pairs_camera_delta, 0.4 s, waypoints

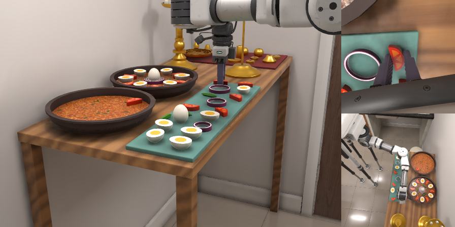R 174 -117 1408, 1 94 34, 27 -33 90, 21. Base. Camera 411, -2 -94 -35

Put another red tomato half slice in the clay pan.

position x=-32 y=-36 z=-30 rotation rx=-0.1 ry=-9.7 rz=-3.5 grip=-1
